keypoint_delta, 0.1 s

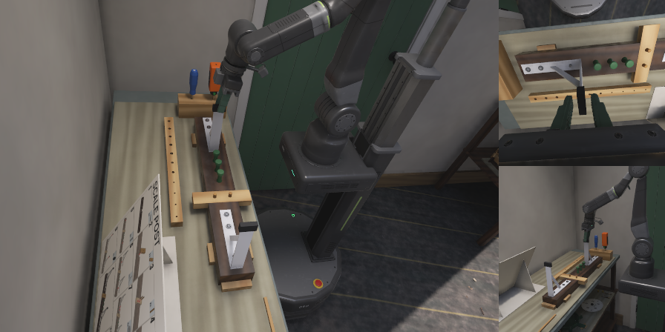R 15 614 885, -18 98 -4, 20 0 -98, 28. Base. Camera 871, 12 69 71, 99 -17 0

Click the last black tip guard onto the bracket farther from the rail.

R500496500 B500500500
